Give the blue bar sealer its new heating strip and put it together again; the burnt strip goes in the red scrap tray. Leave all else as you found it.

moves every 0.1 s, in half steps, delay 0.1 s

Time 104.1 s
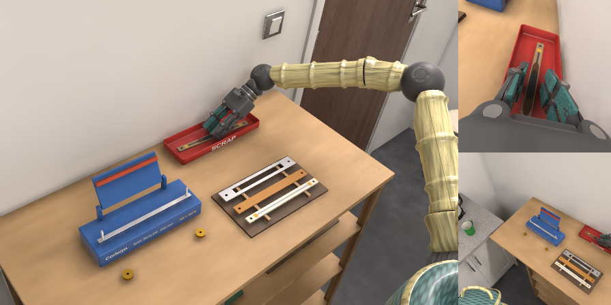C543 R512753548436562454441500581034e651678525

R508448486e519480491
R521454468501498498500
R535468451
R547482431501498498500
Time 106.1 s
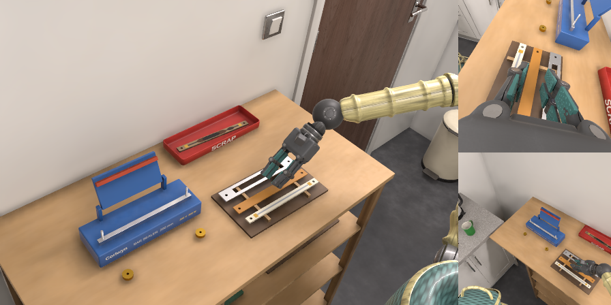C543 R556742487442567454438500578034e706673513

R532512452e539598525
R521516471e522556514
R509514484e507528507
R501508491e500520507
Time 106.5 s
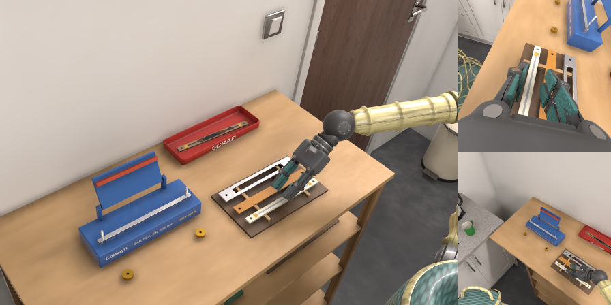C543 R562745478442567454438500578034e714692519

R500504497e500520507
Re498518506
R500500500e501518506
Re498520506
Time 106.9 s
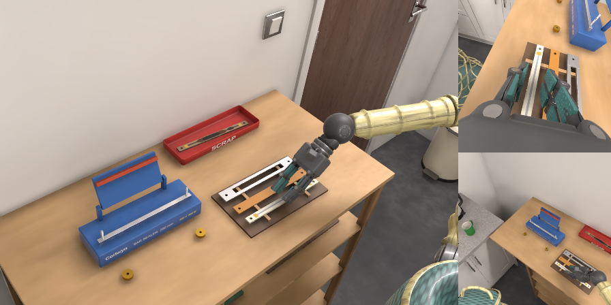C543 R562746477442568454438500578034e714696520

hold
hold
hold
R500500500
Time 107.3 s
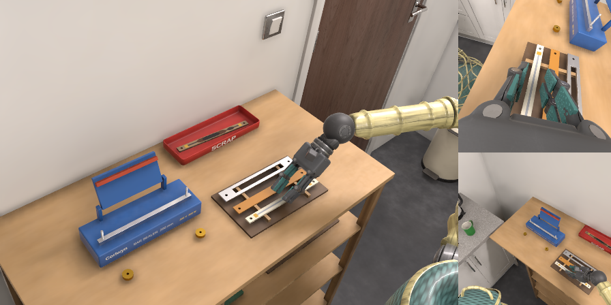C543 R562746477442568454438500578034e715699521

R500506503500498500500e499516504
R501512506e500526507
R501516506e501530508
R502518504e503526507
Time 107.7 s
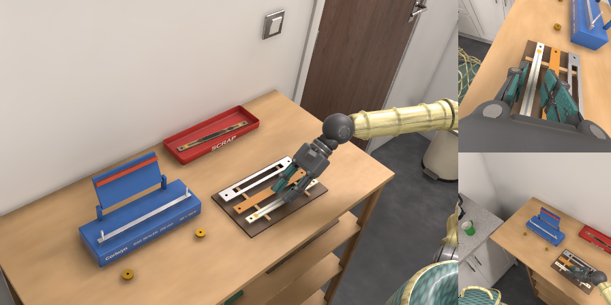C543 R563748478443568453437500578034e715702522

R502518501e501524506
R500514500e501522506
R498508499e499516504
R500504497e498514503
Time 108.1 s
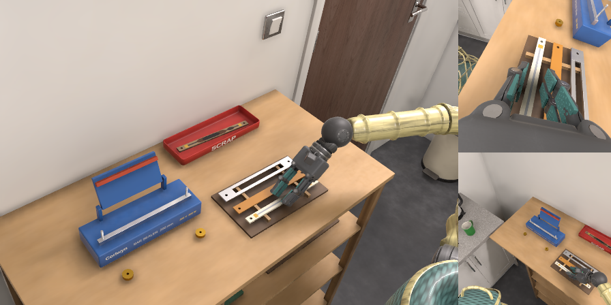C543 R563751479443567453437500578034e715707523

Re499510502
hold
R500498500
R500498500500500500475
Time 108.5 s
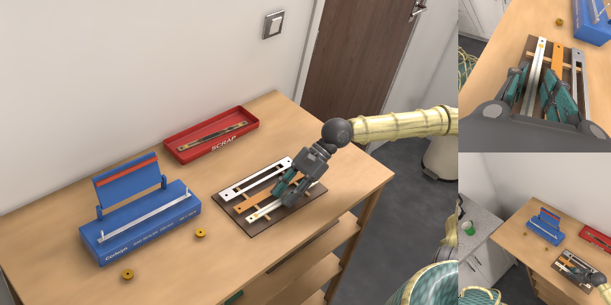C543 R563752478443568453437500578034e715709523

hold
hold
R498500499
hold
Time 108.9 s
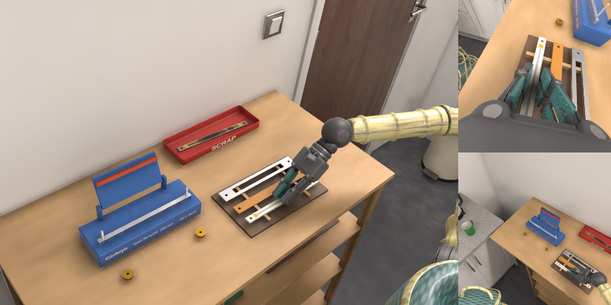C543 R563752479443567453437500578019e715709523

hold
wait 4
R498488499e496506502
R494474498e492504504
R479462492e478470504
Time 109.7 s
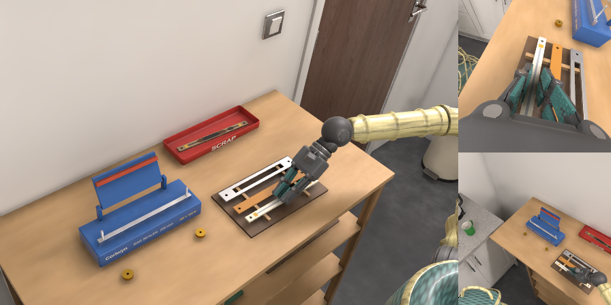C543 R563750479443568453437500578019e715710524

R461456486e459438502
R436456476e432410503
R418462470e413400501
R406468470e400404499
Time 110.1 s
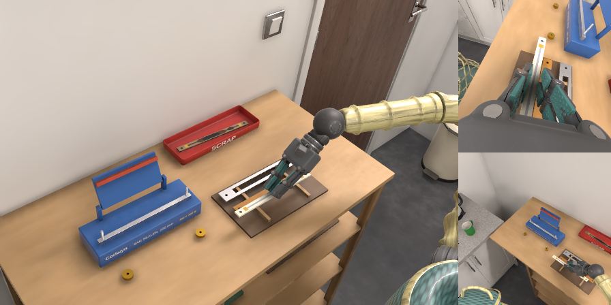C543 R552741475443568453437500577019e706698524

R403468470e396418497
R403468467e395418489
R401468466
R401468466
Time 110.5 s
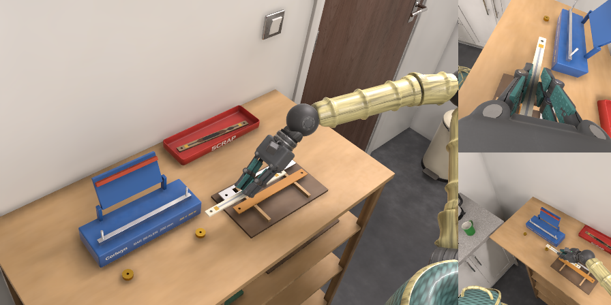C543 R532735468444568453437501577019e683678523

R402468469
R403472470e400464485
R402476469e400472485
R402482469e401476480
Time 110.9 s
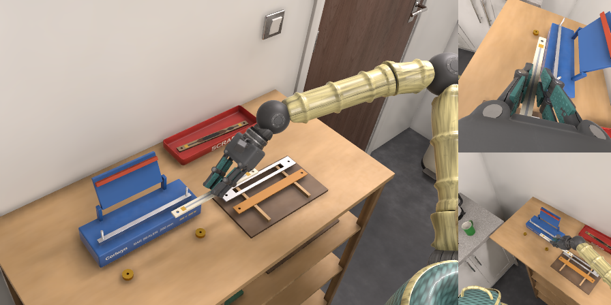C543 R511729461444568453437501577019e660666519

R400490468e399482476
R400496468e399488476
R401498470e400492475
R401500470e401498473
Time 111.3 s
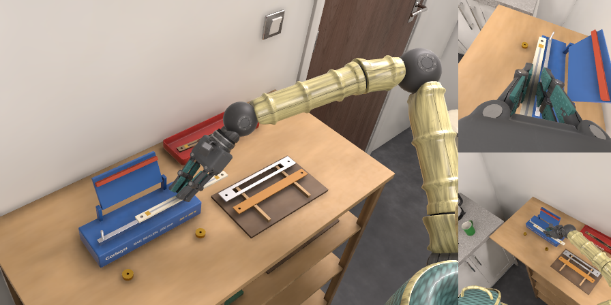C543 R490727454444568453437501577019e638662514

R407504472
R423508477
R447514484
R470516493
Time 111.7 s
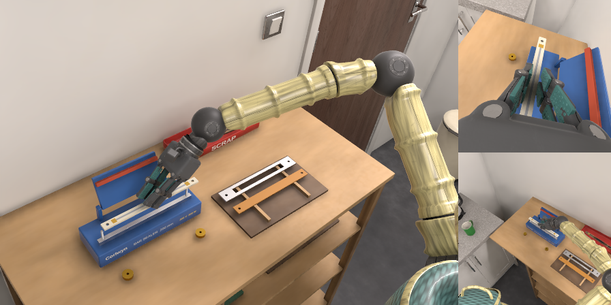C543 R471729448443568453437501577019e619662508

R488516499
hold
R500502500
hold
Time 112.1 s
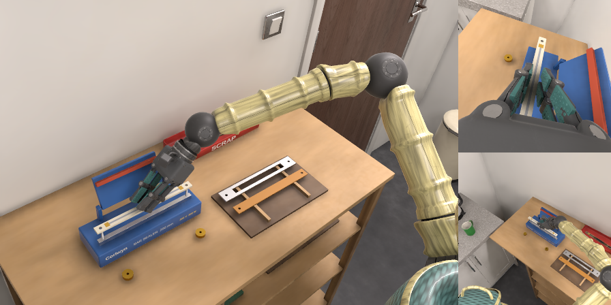C543 R469731447443568453437500578019e614663507

hold
R500500500
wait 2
R502502501
R503502502
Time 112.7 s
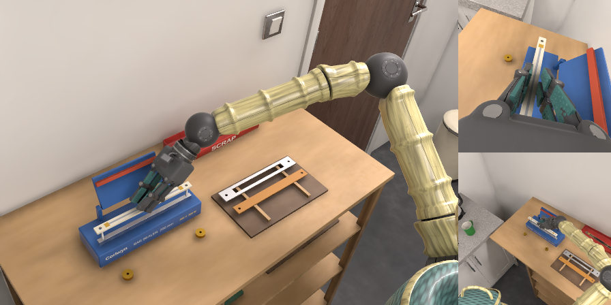C543 R469731447443568453437500578019e614663507

R503504502
R503506500
R501508498
R500508500
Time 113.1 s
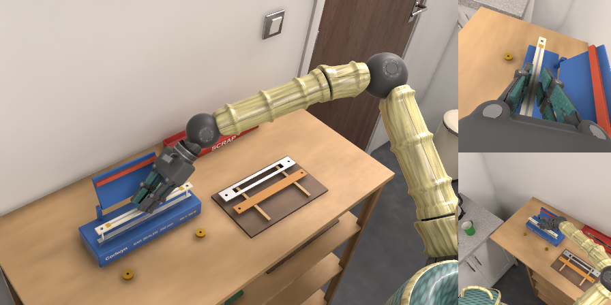C543 R469733448443568453437500578019e615663507

R500508500
R501506498
R501504498
hold
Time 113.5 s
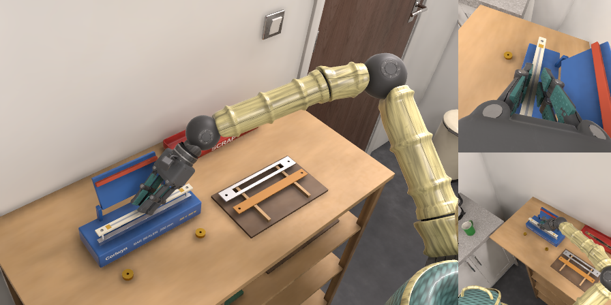C543 R469734448443568453437500578019e614664507

hold
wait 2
R498504499
R498510499
R500514500e499514509
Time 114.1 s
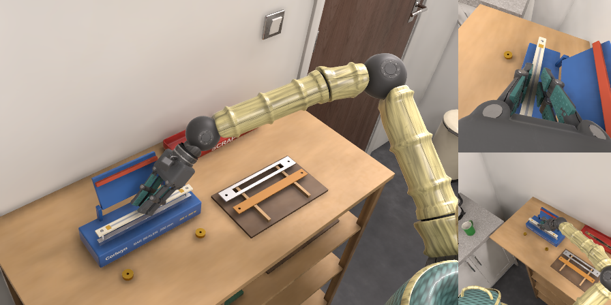C543 R469735448443568454437500578019e614664507

R501516498e497516510
R500520500e495512506
R500518500e496506502
R500516500e496506502
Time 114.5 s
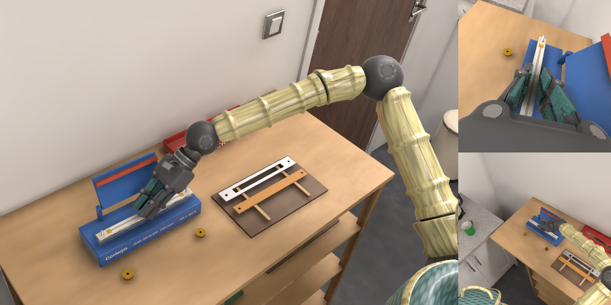C543 R469739448443568453437500578019e613667509

R500512500e496506502
R500508500e499504502
Re500502500
hold
hold
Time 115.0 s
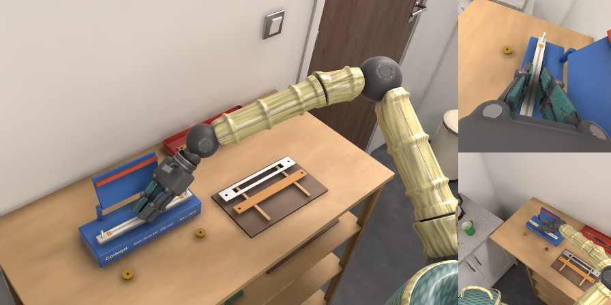C543 R469741448443568454437500578019e613668509

hold
R500504500500498500515
hold
R500504500500500500500
hold
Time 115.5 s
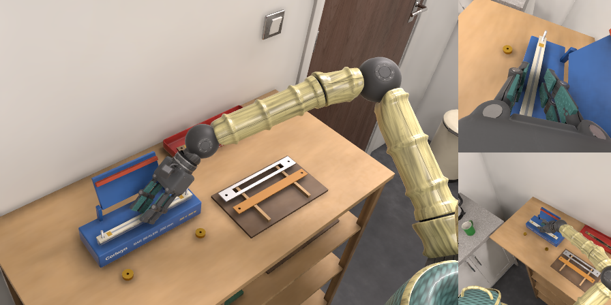C543 R469741448443567453436500577034e613668509

hold
hold
hold
R500486500
R501470498
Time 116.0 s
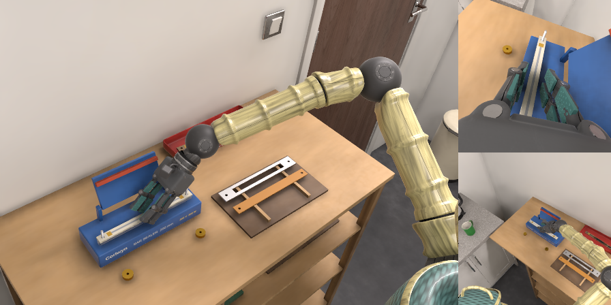C543 R469741448443567453437500577034e613668509

R503452500
R508442503
R526444511
R549456521500500500508
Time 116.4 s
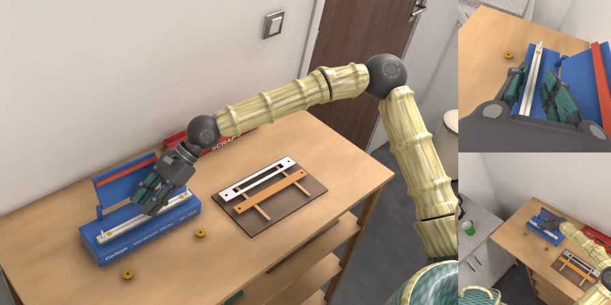C543 R470732448443567453437500577034e616664508

R571474531e577496526
R585490539e590508535
R592498544e598514536
R596500544
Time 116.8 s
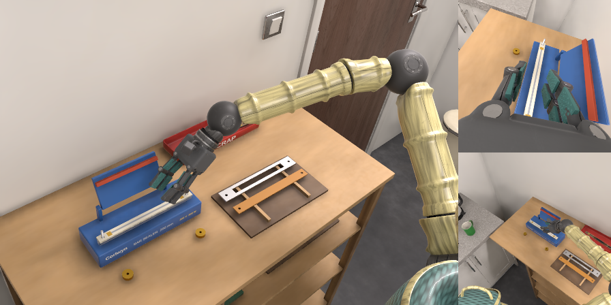C543 R484726455442567453437500578042e631662512

R597504543
R595510543e601528528
R592520544
R592528544
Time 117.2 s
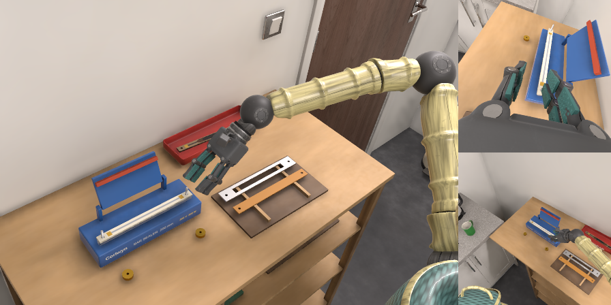C543 R505727464442567453437500578042e653667519

R593530542e598548521
R591532541500500500500
R592534544
R593532542
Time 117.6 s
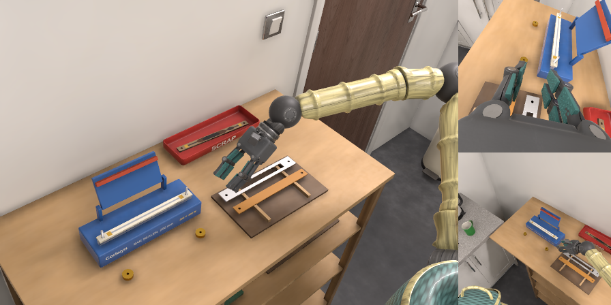C543 R524733474442567453437500578042e675677524

R593532542e600572508
R590532540e597582506
R581534538
R570534533
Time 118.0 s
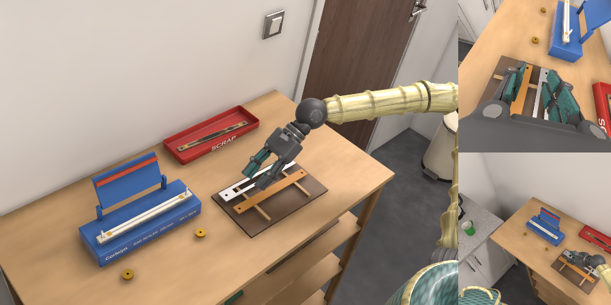C543 R544739483441566453437499578042e697692525

R546530521
R526524511
R509516504
R502506501
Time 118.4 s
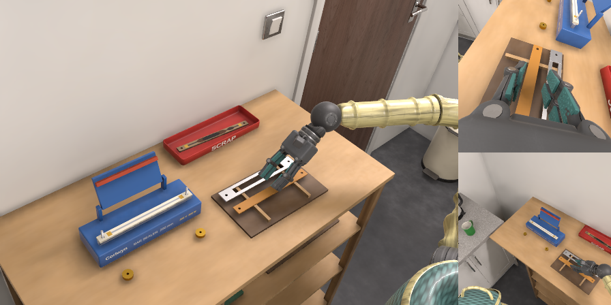C543 R555746488442566453437500578042e708704525

hold
hold
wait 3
R499506494
R499512492
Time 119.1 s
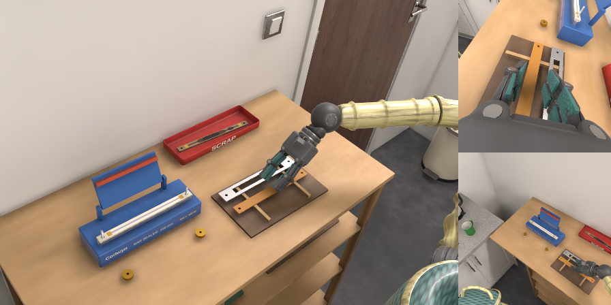C543 R555747489442567453437500578042e709705525

R499516492
R499518494
R500518497
R498516499
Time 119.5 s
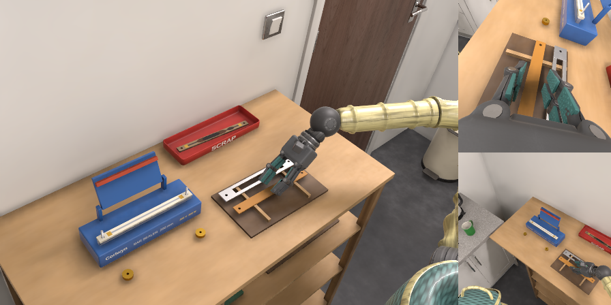C543 R555750487442567453437500578042e708705525

hold
R501504498
R501500498500500500474
hold
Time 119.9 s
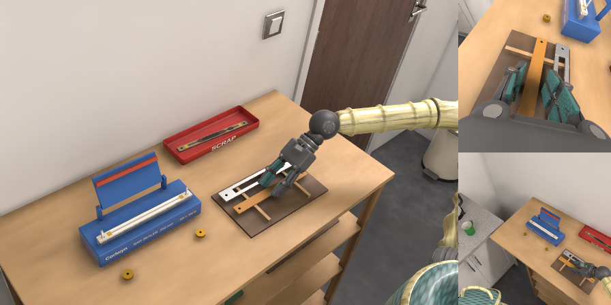C543 R555752487442567453437500578042e708705525

hold
hold
hold
hold
R497486498
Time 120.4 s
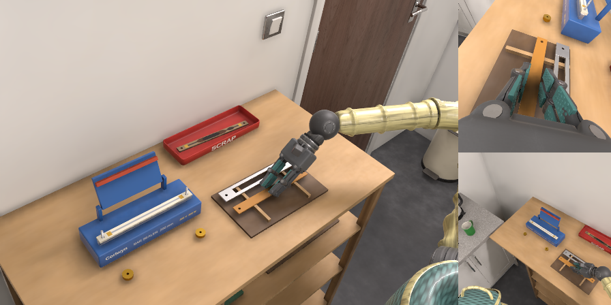C543 R555752487442567453437500578027e708705525

R494468495
R477454488e477468501
R458448480
R433452469
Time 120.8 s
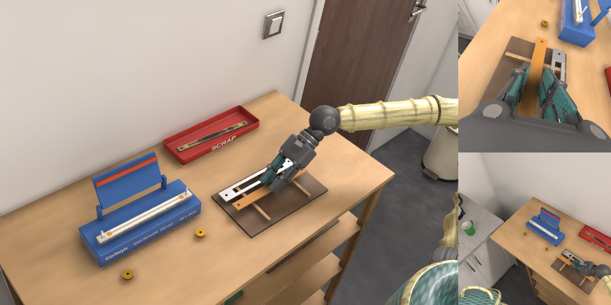C543 R553746486442567453437500578027e706702525

R415454461
R405458457e401420498
R402458454e397432495
R404460456
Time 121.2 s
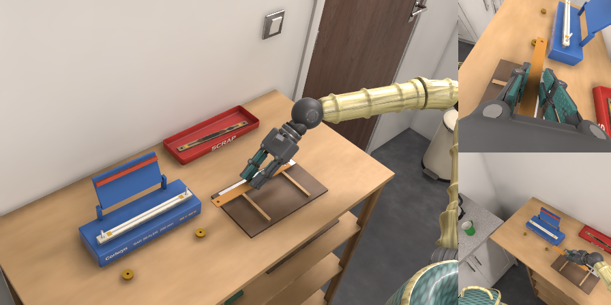C543 R537737479443567453437500577027e688684525

R404462456
R402468454
R401474456e397460483
R399484455e394472483
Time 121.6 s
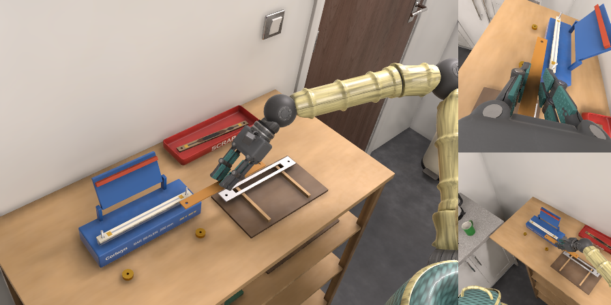C543 R516729469443567453437500577027e665670521

R399492455
R399496455
R399498455
R398500454e395492471
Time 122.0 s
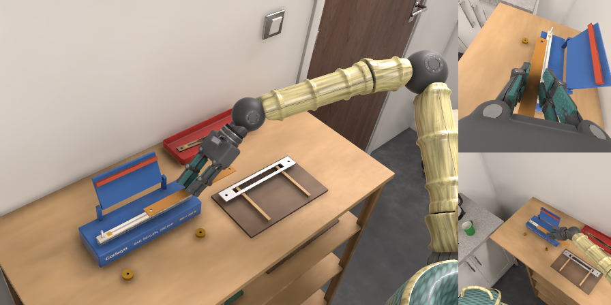C543 R494727459443567453437500577027e642664516

R401502456
R418510466
R438516473500500503500
R464518484
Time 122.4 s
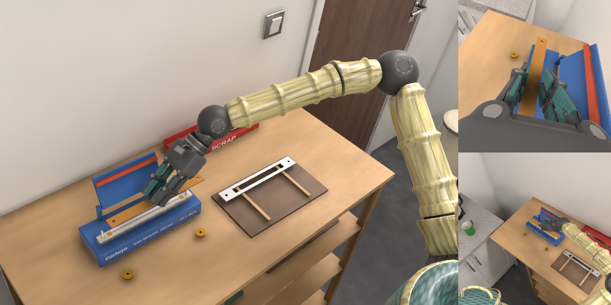C543 R474728450443567453437500577027e621662509

R485518497
R497510500
R500504500
R500502500
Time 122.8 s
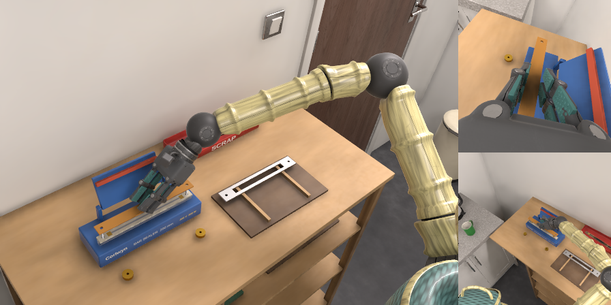C543 R469731447442567453437500577027e615664507

hold
hold
hold
hold
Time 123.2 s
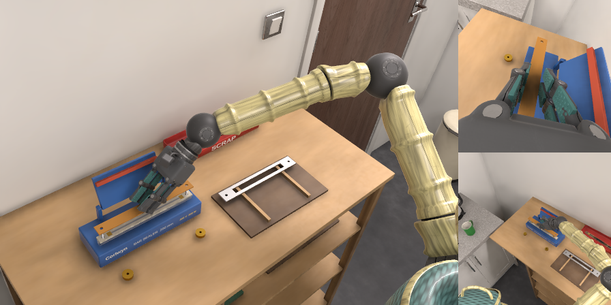C543 R469732447442567453437500577027e615664507

R500502500
R500504500
R501506498
R501506498
R500506500
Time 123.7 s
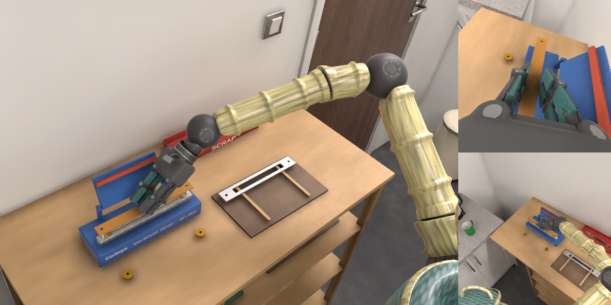C543 R469733447442567453437500577027e615664508

R498508499
R498508499
R500506500
hold
